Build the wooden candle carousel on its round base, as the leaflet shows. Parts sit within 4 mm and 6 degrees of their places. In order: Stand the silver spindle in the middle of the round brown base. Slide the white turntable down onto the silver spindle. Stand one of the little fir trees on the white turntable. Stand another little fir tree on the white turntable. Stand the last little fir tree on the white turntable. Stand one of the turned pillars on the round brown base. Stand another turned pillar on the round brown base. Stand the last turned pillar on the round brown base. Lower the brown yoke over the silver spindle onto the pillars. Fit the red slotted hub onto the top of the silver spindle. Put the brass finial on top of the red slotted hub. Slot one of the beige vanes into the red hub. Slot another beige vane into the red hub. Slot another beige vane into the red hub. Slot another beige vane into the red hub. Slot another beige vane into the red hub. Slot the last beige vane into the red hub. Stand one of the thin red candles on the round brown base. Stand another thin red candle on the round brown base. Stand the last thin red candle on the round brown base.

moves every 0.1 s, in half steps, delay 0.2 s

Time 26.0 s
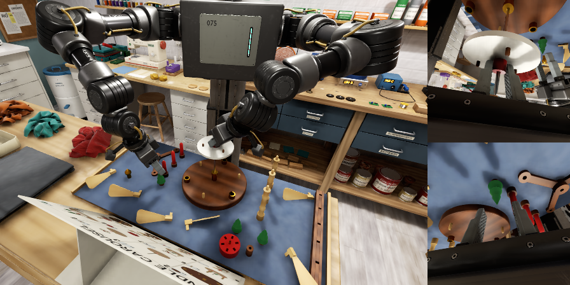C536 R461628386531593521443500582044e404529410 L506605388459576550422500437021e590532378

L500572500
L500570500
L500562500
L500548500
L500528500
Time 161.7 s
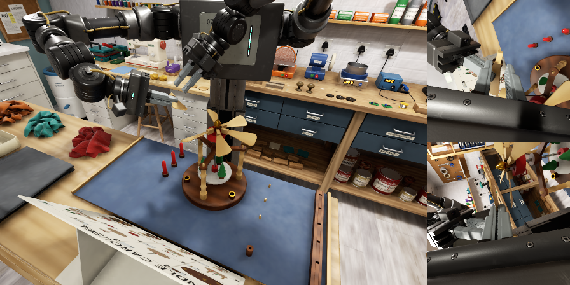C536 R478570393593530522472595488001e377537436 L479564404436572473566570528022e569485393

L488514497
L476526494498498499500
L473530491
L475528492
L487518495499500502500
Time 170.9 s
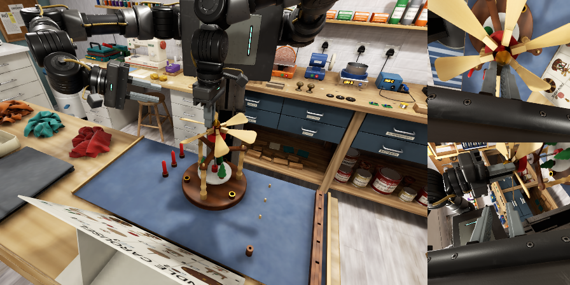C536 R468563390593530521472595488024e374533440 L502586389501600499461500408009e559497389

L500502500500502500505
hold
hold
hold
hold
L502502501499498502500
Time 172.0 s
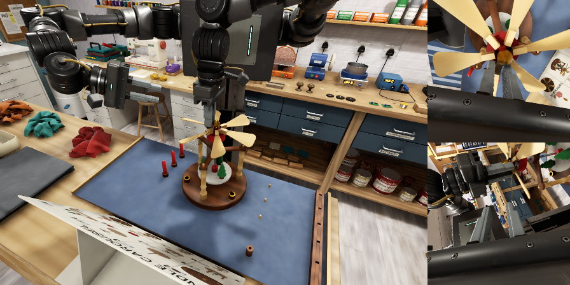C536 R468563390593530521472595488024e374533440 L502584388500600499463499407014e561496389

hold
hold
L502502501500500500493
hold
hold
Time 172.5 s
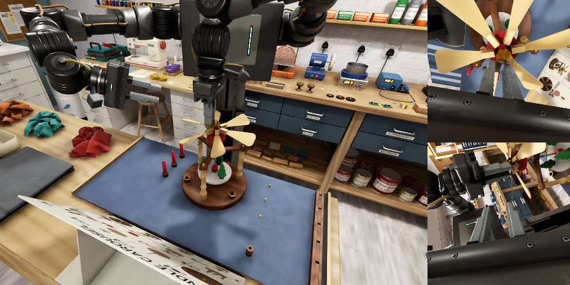C536 R468563390593530521472595488024e374533440 L502583389500600499463499407010e561495389

L500502500
hold
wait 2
L500506500
L500510500
L499512502503500499500
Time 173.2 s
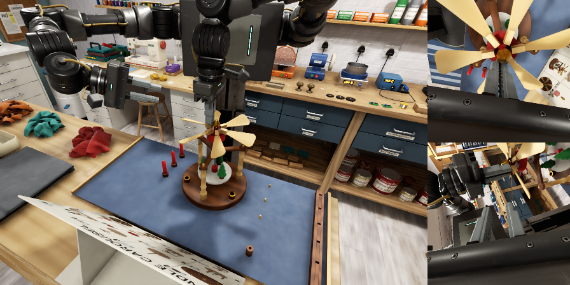C536 R468563390593530521472595488024e374533440 L502583388500600499463499407004e561495389

L499512502
L500510500500502500500
L502510501500504500500
L502508501500504500500
hold
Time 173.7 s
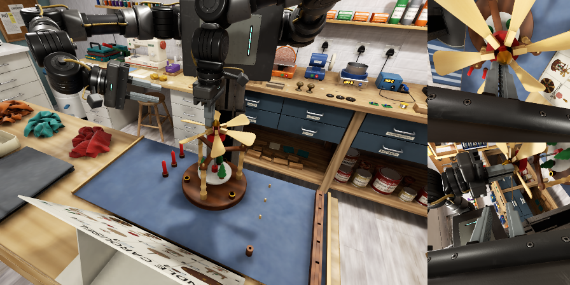C536 R468563390593530521472595488024e374533440 L502586389500600500462500407004e560497389

hold
hold
L500504500500500500510
hold
hold
hold
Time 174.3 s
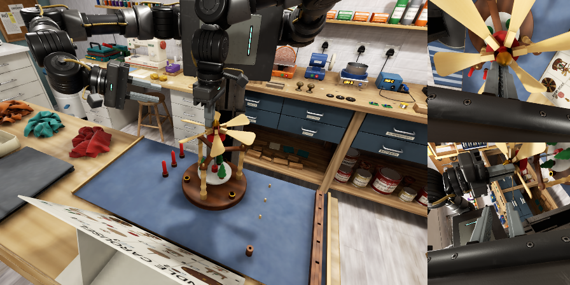C536 R468563390593530521472595488024e374533440 L502586389500600500461500408007e560497389

hold
L501504498
L501494498
L500480500
L499460502
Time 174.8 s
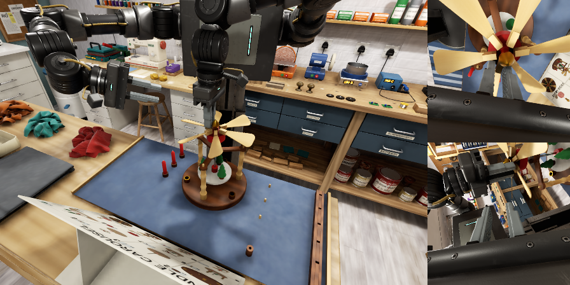C536 R468563390593530521472595488024e374533440 L502586389501600500461500408014e560497389

L501446503
L501446503
L499456502e505456524
L500474500e502462522
L500490500
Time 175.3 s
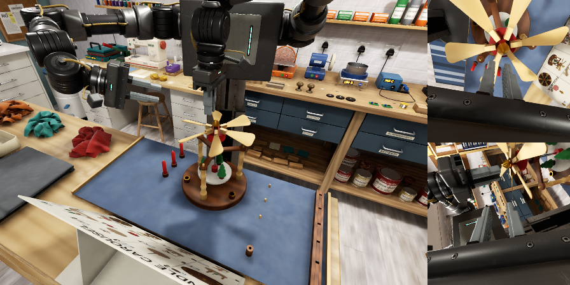C536 R468563390593530521472595488024e374533440 L502573389500600500461500408014e562488393

hold
hold
hold
L518508492500496500500
L539512484500494500500
L565520473500488500500
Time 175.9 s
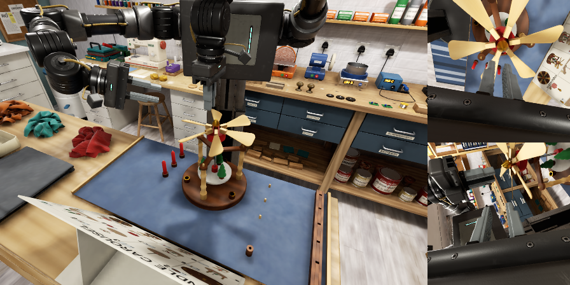C536 R468563390593530521472595488024e374533440 L502572389500600500461500408014e563487394

L584528464499484502486
L592538460500482500500
L584540466500482500500e572516484
L555542477500488500500e548514490
L524536488500494500500
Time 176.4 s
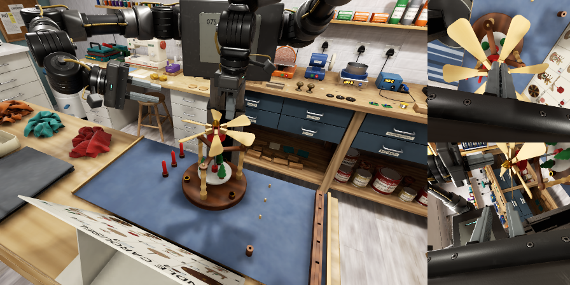C536 R468563390593530521472595488024e374533440 L521578381500600500473500404000e581492388

L505524498
hold
L502502501
hold
hold
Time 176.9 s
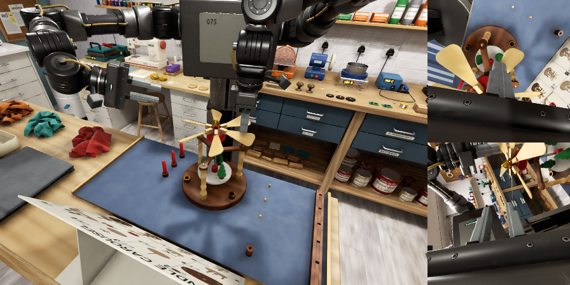C536 R468563390593530521472595488024e374533440 L526584379500600500477500403000e584494386

L500502500
hold
L498502499
L498502499
hold
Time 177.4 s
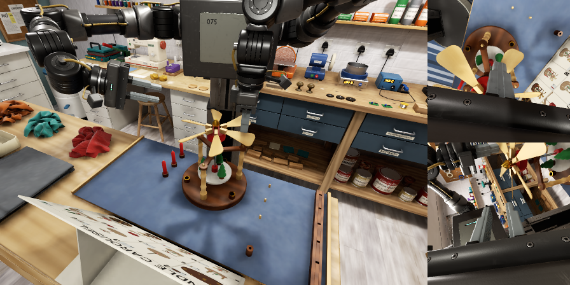C536 R468563390593530521472595488024e374533440 L526584379500600500477500403000e584494386

hold
L500506500
L500510500
L500512500
L501510503
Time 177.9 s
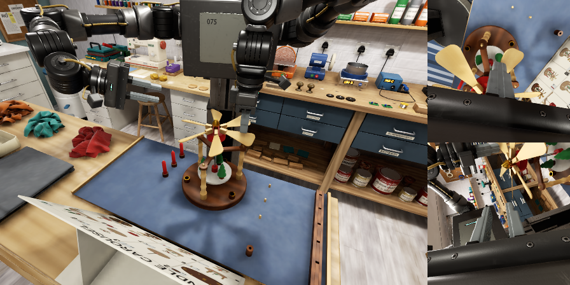C536 R468563390593530521472595488024e374533440 L526585379500600500477500403000e583495386

hold
L502504501
hold
hold
L500502500
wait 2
L497490501
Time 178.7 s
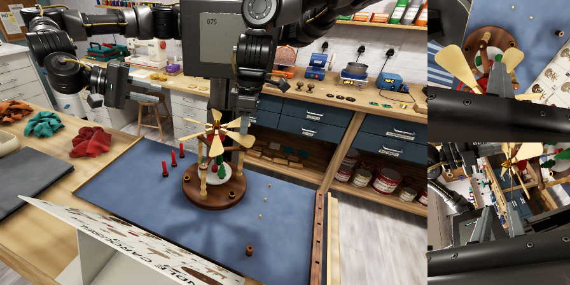C536 R468563390593530521472595488024e374533440 L526586379500600500477500403000e583496386

L495472502
L476454512500506500500
L442444526500514500500
L415448538500518500500
L402456544500520500500
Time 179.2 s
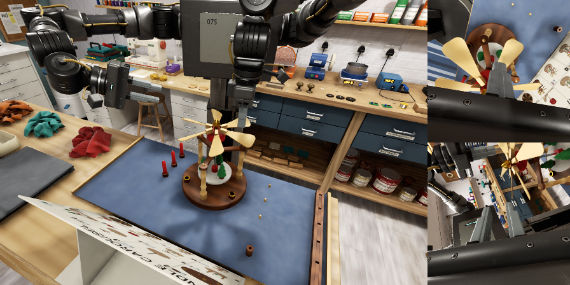C536 R468563390593530521472595488024e374533440 L521577381500600500473500404000e579490389

L413474537500516500500e422470532
L439494527500512500500
L470506516500506500500
L491508507
L500504500
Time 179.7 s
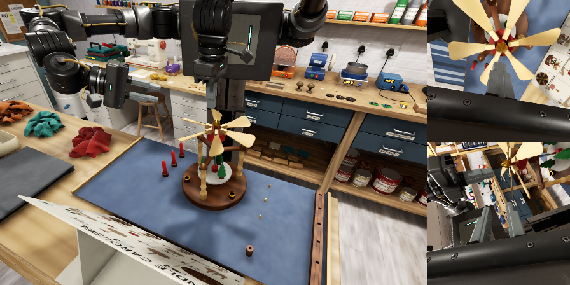C536 R467563390593530521472595488024e374533440 L502571389501600500461500408000e562486394

hold
hold
L515510517500492500500
L532518533500482500500
L552526548500466500500
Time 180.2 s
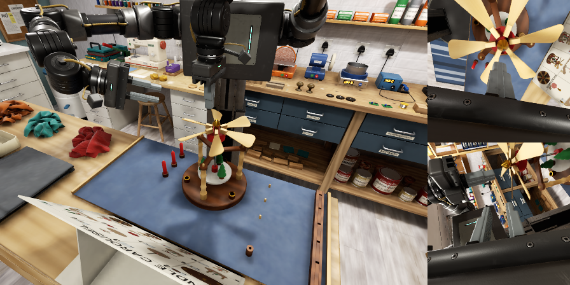C536 R467563390593530521472595488024e374533440 L502572390500600500463500407000e562486394

L563534557500458500500
L556552554500464500500
L541568543502476501500
L518568525
L501556509
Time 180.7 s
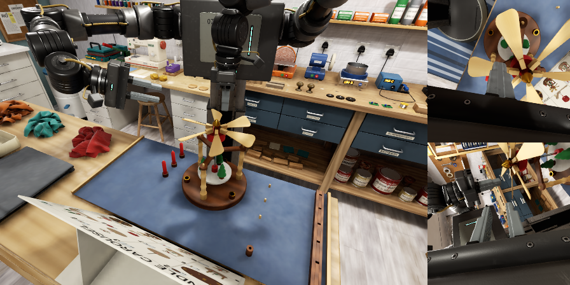C536 R468563390593530521472595488024e374533440 L515583403500600500491500400000e571494388

L492540503e481514499
L490528504
L491514505
L494504504
L495502502
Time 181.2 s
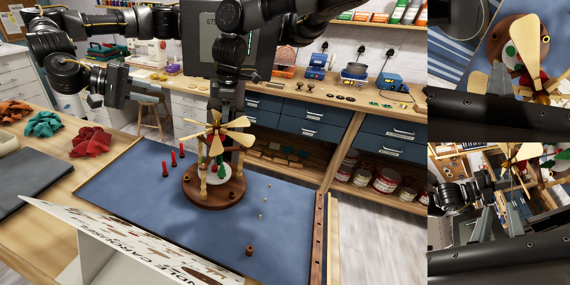C536 R468563390593530521472595488024e374533440 L514592404500600500492500400000e567500386

L493502501
L493502501
L492502503
hold
L497502503
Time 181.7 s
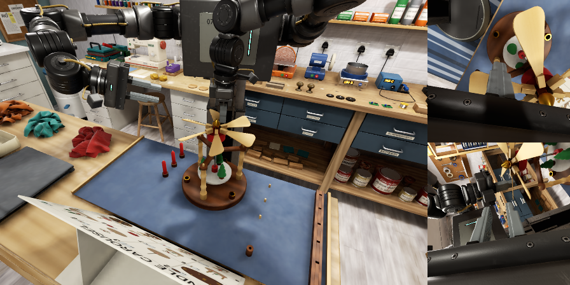C536 R468563390593530521472595488024e374533440 L512592405500600500492500400000e566500386

L496502500
L496502500
L497502501
L497502501
hold
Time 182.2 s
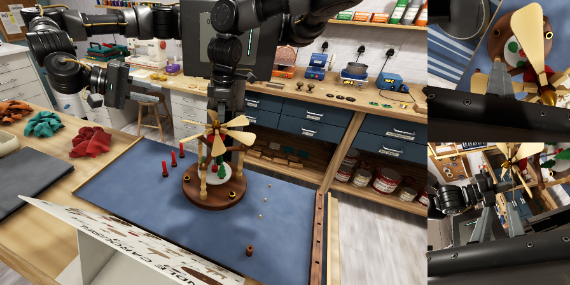C536 R468563390593530521472595488024e374533440 L511592405500600500492500400000e565500386

L502498501
L507480499
L510456496
L500434485500504500500
L484426472500512500500
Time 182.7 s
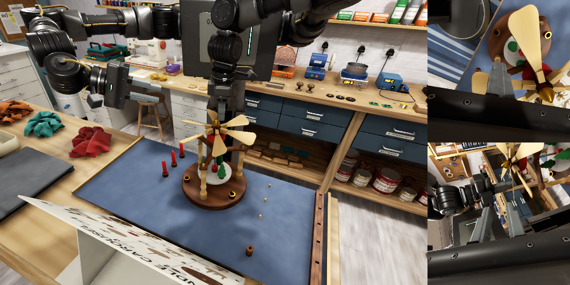C536 R468563390593530521472595488024e374533440 L512588405500600500492500400000e567497387

L465436449498528499500
L452454432498542499500
L455472436500542500500e468470524
L466482451500530500500
L484492476
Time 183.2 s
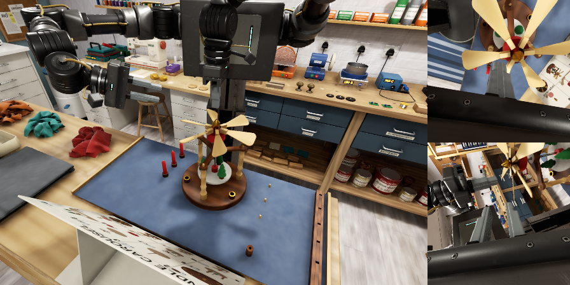C536 R468563390593530521472595488024e374533440 L504573392500600500467500406000e564487393

L497498492
hold
hold
L500504500500502500500
hold
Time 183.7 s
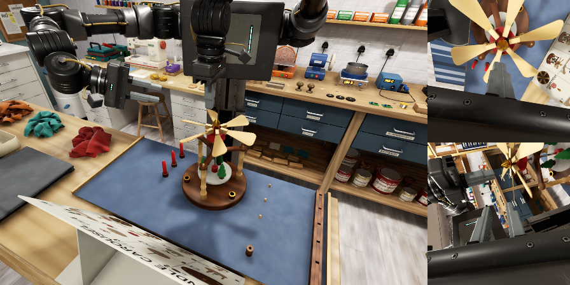C536 R468563390593530521472595488024e374533440 L502571389500600500462500408000e562486394

L500502500500500500500
hold
L508506512500494500500
L521514528500484500500
L534522549500468500500
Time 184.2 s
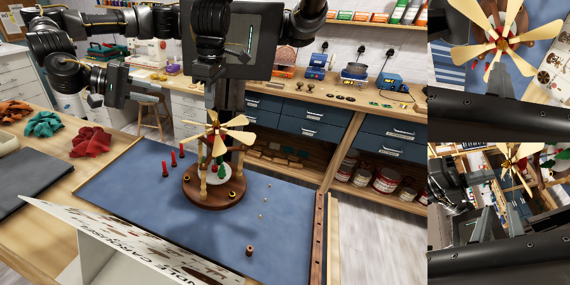C536 R468563390593530521472595488024e374533440 L502572390500600500462500407000e562486394

L547528565500452500500
L547542569500452500500
L541562558500464500500
L525570539502480501500
L508562518e492532488
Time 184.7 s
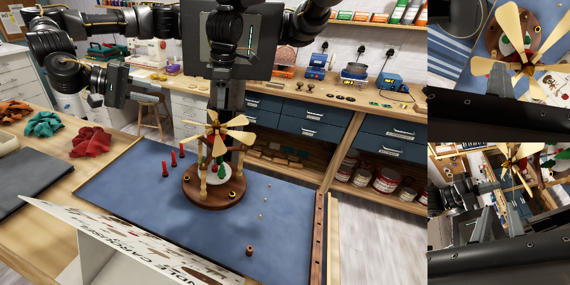C536 R468563390593530521472595488024e374533440 L512581404500600499495499400000e568493389

L494548504e484520496
L489534500
L491520501500500500500
L493510501
L494504500
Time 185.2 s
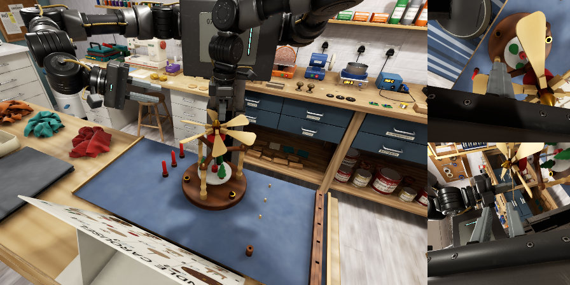C536 R468563390593530521472595488024e374533440 L512592407500600500499500400000e565500386

L496502500
L496502500
hold
L497502501
hold
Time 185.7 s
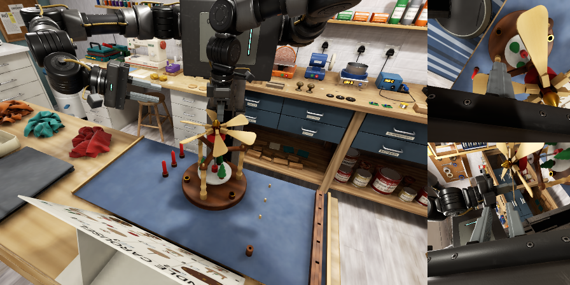C536 R468563390593530521472595488024e374533440 L510592406500600500499500400000e563501386

L504494502
L509480499
L507464499
L500454500
L484460498500494500500
